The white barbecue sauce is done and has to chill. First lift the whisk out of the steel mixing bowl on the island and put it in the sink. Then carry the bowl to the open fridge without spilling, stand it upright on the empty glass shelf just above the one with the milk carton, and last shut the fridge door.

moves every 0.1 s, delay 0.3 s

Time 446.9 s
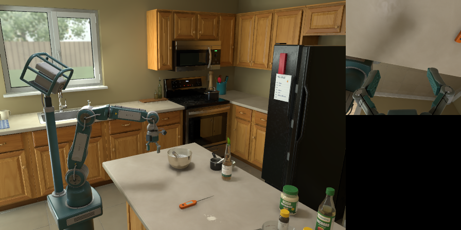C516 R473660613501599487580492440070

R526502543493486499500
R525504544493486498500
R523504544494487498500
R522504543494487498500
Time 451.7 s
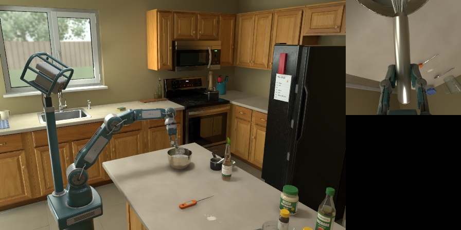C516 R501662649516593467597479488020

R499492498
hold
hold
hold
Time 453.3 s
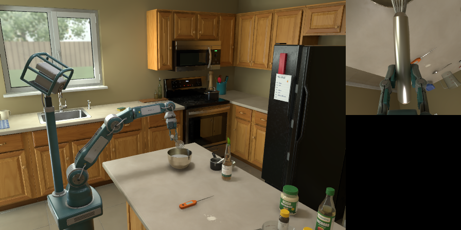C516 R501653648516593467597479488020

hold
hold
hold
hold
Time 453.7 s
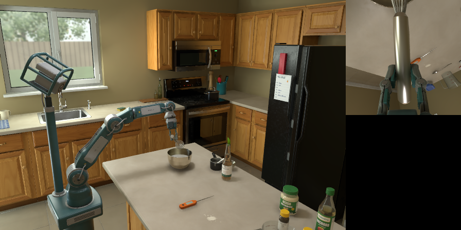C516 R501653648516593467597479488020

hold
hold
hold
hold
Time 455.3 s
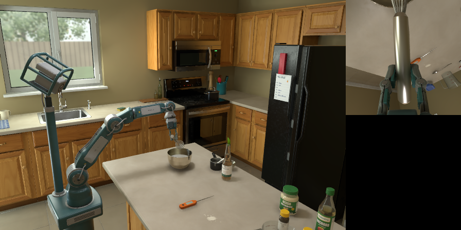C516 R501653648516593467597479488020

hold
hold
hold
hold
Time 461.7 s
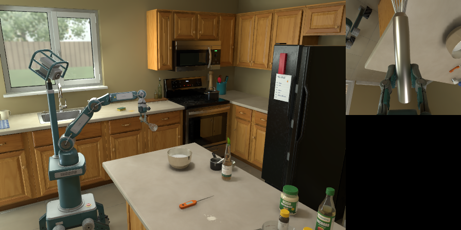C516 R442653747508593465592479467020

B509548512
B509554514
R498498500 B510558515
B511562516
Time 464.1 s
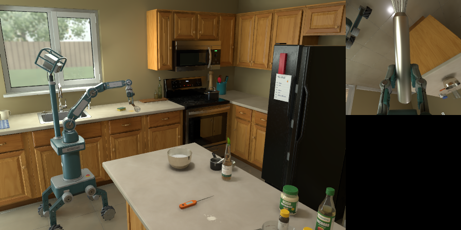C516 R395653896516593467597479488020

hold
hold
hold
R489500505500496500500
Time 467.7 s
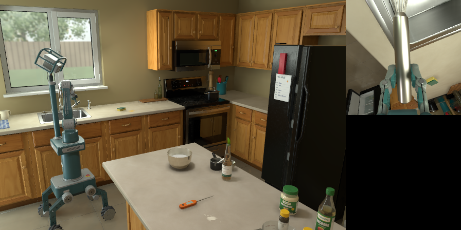C516 R226675980524593528471479594020

R455518522497485504500
R466531517494489507500
R477543512491493510500
R488550506488497512500
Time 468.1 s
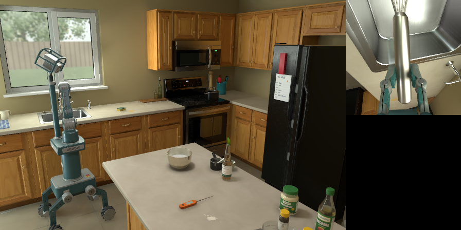C516 R200681992513594531446480582020

R495553502487500512500
R499554500487501512500
R501554500486502513500
R500553499486502513500
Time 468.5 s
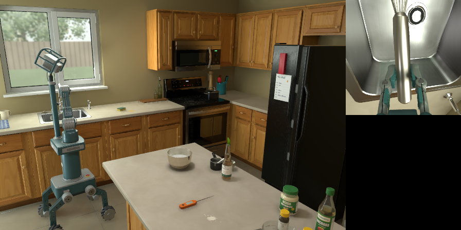C516 R193699995498598518443484581020

R500553499486501512500
R500552499487501512500
R500552498487502511500
R500548498490502509500
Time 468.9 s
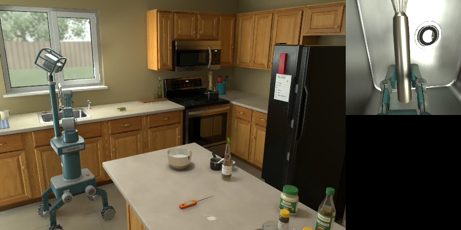C516 R192723995481598498447492585020

R500542499493501507500
R501532499
R500522499
R500511499
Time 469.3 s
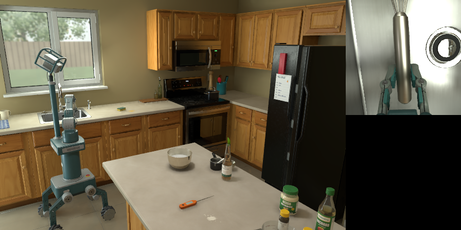C516 R192746995467592481450499587020

R500502499
hold
hold
hold
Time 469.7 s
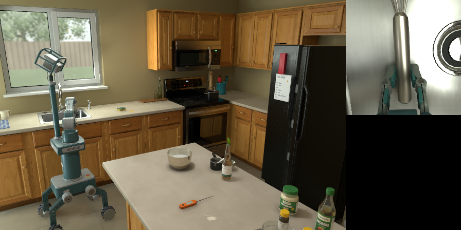C516 R192755995465592480450500587020

hold
hold
hold
hold
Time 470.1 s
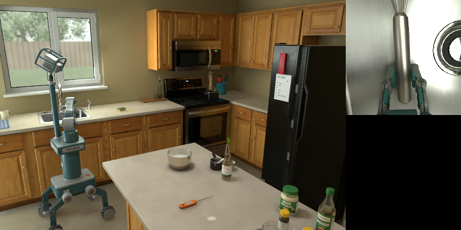C516 R192755995465592480450500587020

hold
hold
R500498499499500501500
hold
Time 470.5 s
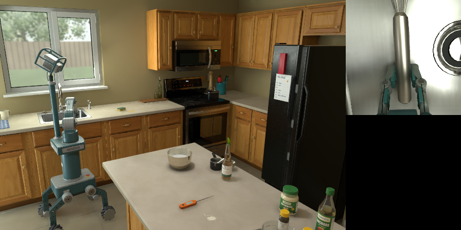C516 R192755995465592480450500587020

hold
hold
hold
hold
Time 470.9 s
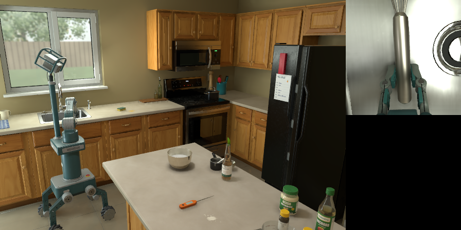C516 R192755995464591479450500587020

hold
hold
R500498499501500500524
hold
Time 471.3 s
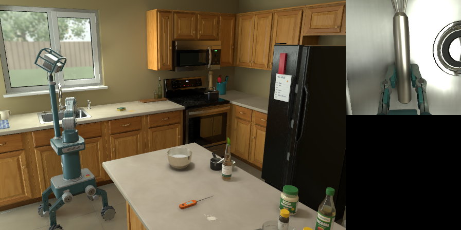C516 R192755995464591479450500587020

R500498498500500500500
hold
R500497499
R500483499
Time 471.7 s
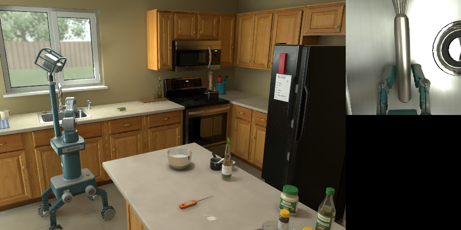C516 R192755995464591480450500587036

R500465499
R500452499
R501446498
R501443498
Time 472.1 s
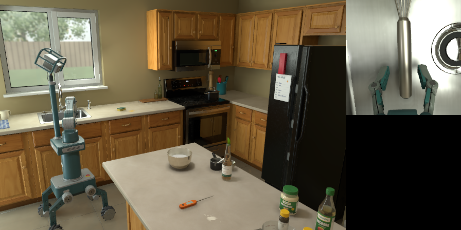C516 R192748995464591480450500587044

R501443498
R503444497
R506443496500501500500
R512445492500503500500
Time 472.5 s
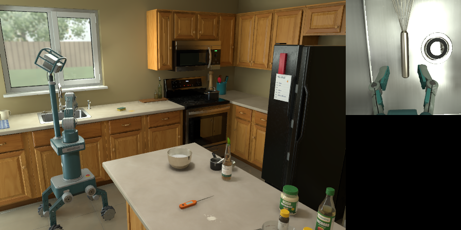C516 R193724995464591480450500587044

R519449487500505500500
R533462480500508500500
R545474473501511500500
R553485469501513501500
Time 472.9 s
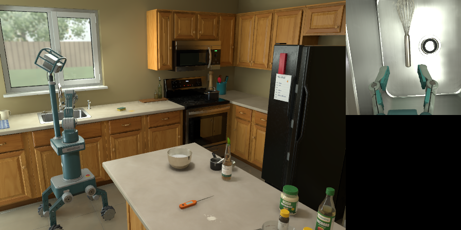C516 R198701992463591482454499589044

R556491467501514501500
R557495467501514500500
R557496468501514500500
R558496469501514500500
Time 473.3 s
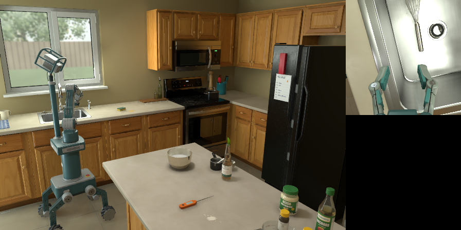C516 R217694981460591489469498595044

R558495470501514500500
R559495471501514500500
R560496472501514499500
R560496474501514499500
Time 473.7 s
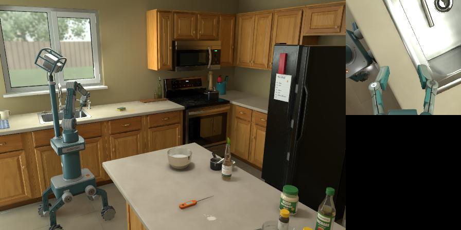C516 R242692968458591500491496599044

R561495477501514499500
R562495477501514499500
R562496475501514499500
R561496472501514499500
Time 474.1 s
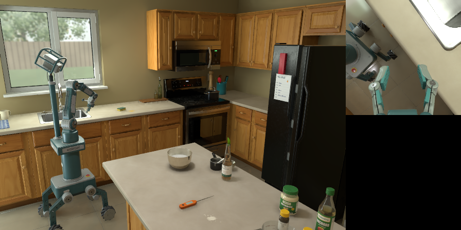C516 R268690957459591511512494599044

R559496470501514499500
R558495468501514499500
R557495466501514499500
R556495464501514499500
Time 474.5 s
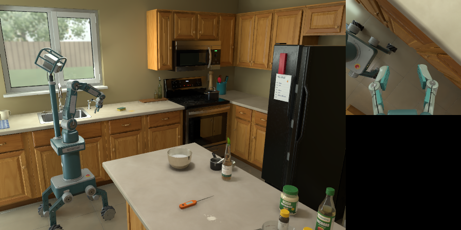C516 R298688944463590522535491593044

R554496462501514499500
R553496460501514499500
R553495458501514498500
R552495458500514498500
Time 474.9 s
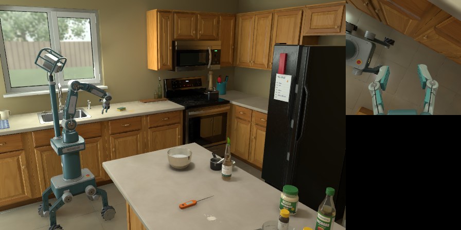C516 R322687929469590531554490583044

R552495458500514499500
R553496459501515499500
R554496460501515498500
R555495462500514498500
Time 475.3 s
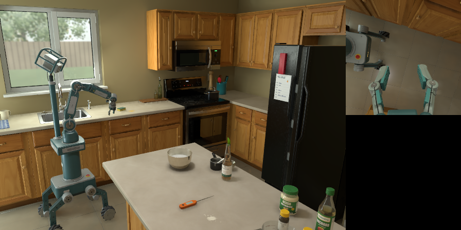C516 R345685911478590538571488570044

R556495463500514498500
R556496464500514498500
R556496464500514498500
R557495465501515498500
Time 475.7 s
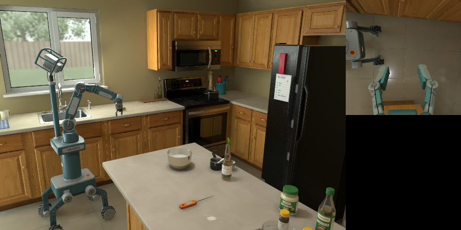C516 R368683895489590543584486553044

R558495465501515498500
R557496465501514498500
R556496465500514498500
R551496469500513499500
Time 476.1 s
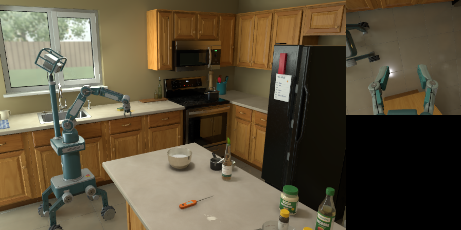C516 R390681882498589545592484536044

R544497474501512499500
R528498484501508498500
hold
R501499500
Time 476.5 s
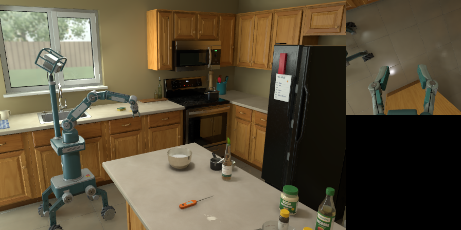C516 R415680867509589545597483515044

hold
hold
hold
R499498501
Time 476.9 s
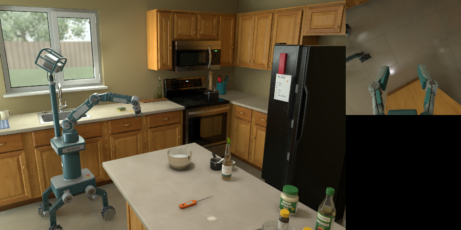C516 R418680865511589545597481512044

R498498502
R498498502
hold
hold
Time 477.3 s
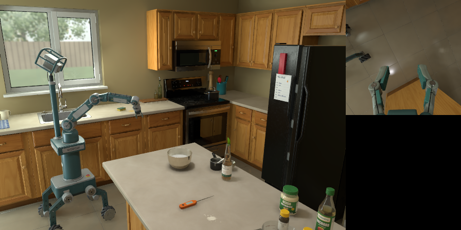C516 R418680865512589545597481512044

hold
B503500497
B509499491
B518497483
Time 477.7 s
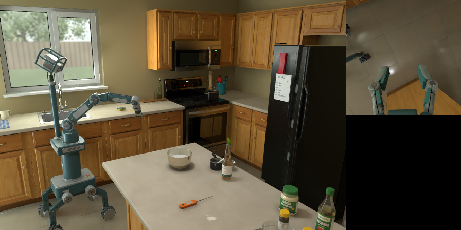C516 R418680866512589545597481512044

B528495474
B536493466
B543492459
B548491453
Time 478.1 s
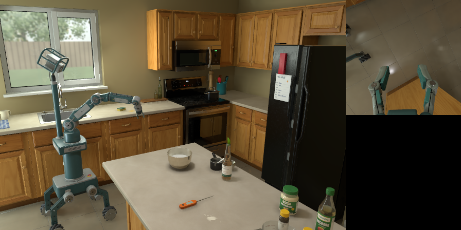C516 R423680862513589544598481509044

B554489447
B559488442
B563487438
B566486436
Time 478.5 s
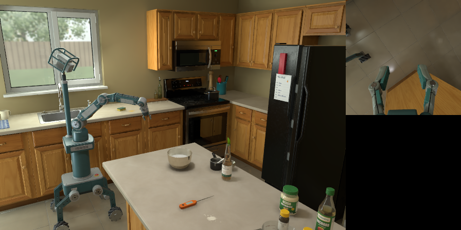C516 R442680847519589542598481496044

B568485434
B569485433
B567486434
B565487436
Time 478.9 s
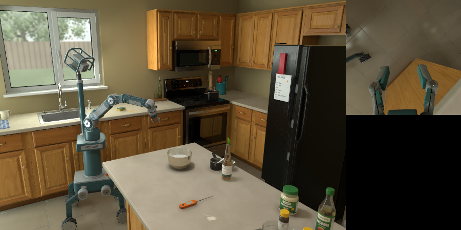C516 R465680822527589538596481477044

B562487439
B559488443
B554489448
B548491453
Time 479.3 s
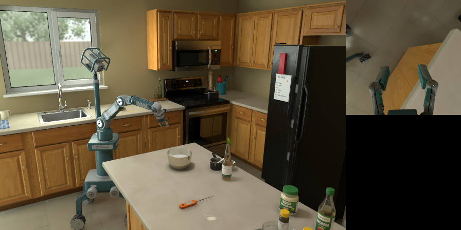C516 R485680787534589531588481457044

B541492460
B533494467
B525496474
B517497483
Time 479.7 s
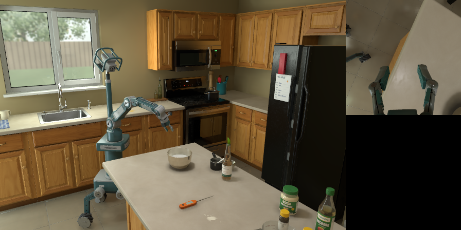C516 R493680764538589526582481446044

B509499491
B505501495
B507505492
B514510484
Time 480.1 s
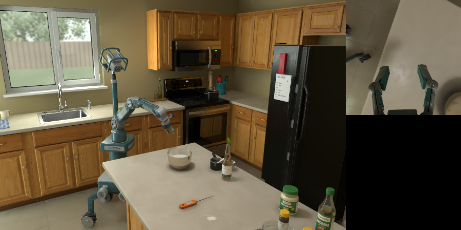C516 R496680752540589524578481440044

B522516475
B530520466
B537524459
B542527452
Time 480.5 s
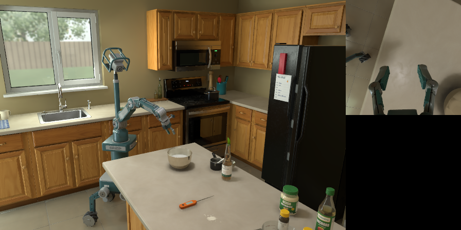C516 R496680749541589522575481437044

B547530446
B551532442
B555534439
B557536435
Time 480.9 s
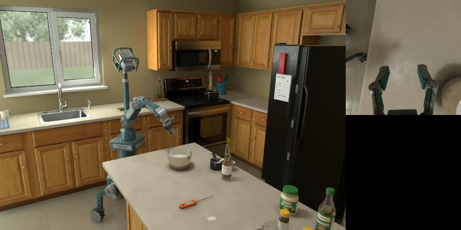C516 R500680739543589515565481426044

B558536434
B559536433
B559536434
B556535437
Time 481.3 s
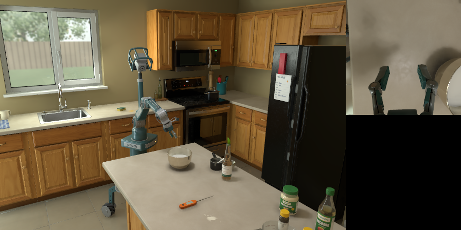C516 R501680726546589507549481415044

B553533439
B549531444
B544528449
B539525455
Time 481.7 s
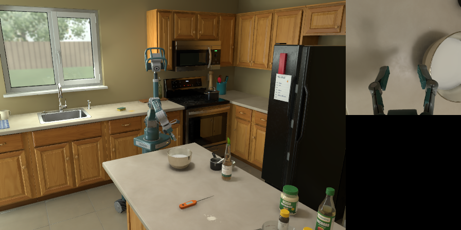C516 R501680712546589498532481407044

B532521462
B525517470
B518513478
B511508487
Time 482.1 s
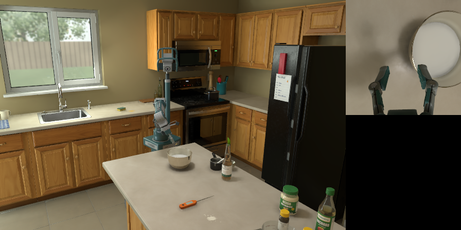C516 R498680702545589491519481404044

hold
hold
R499500500 B500500500
R505505501
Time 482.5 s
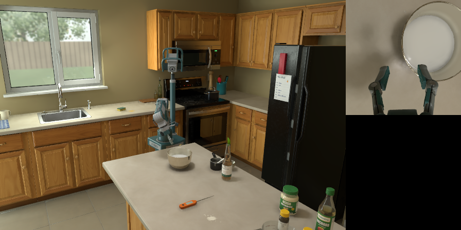C516 R497680699545589489514481403044

R512511501
R515515501
R515518501
R514518501
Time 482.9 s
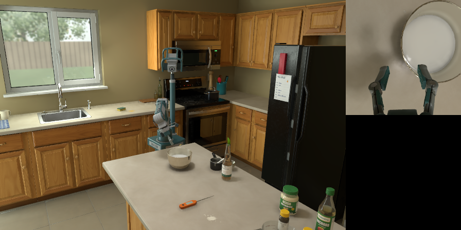C516 R498682699545589490514481403044

R513517500
R511517500
R509516499
R508515499
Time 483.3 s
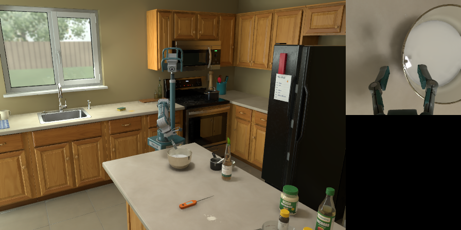C516 R505691699545589490514481403044

R507513500
R504506500
hold
R500498501
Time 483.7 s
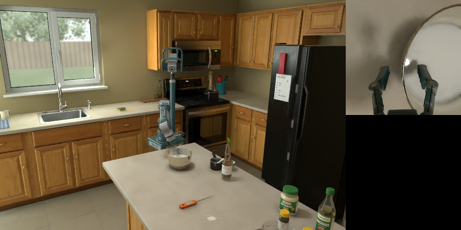C516 R509699698545589490514481403044

hold
hold
hold
hold
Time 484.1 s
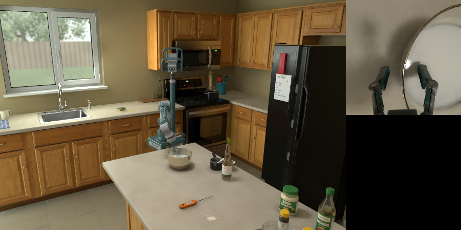C516 R509699698545589489514481403044

hold
hold
R499498501500500500460
R499498501500500500460
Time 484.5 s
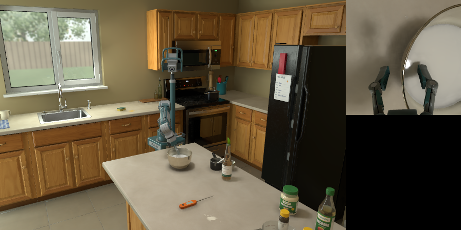C516 R509699698545589489514481403044

R500498502500500500460
hold
hold
R499498500499500500500
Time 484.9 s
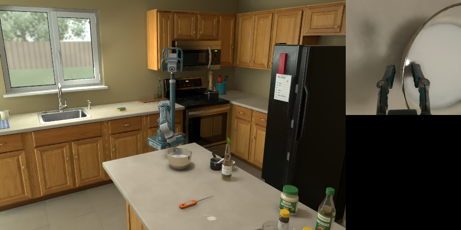C516 R509699698545589490514481403018

R499498501
hold
R500495501
R500489501
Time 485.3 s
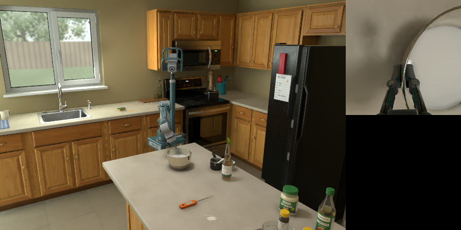C516 R509699698545589490515482403005

R500482501
R500476501
R500471502
R499464505
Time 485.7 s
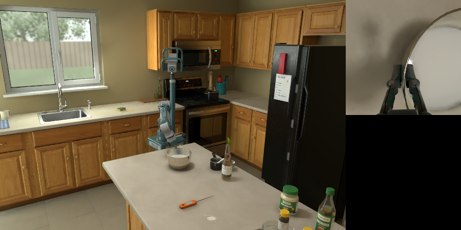C516 R509697698544589492514484402005

R497463511
R494468519
R493476527
R492482532
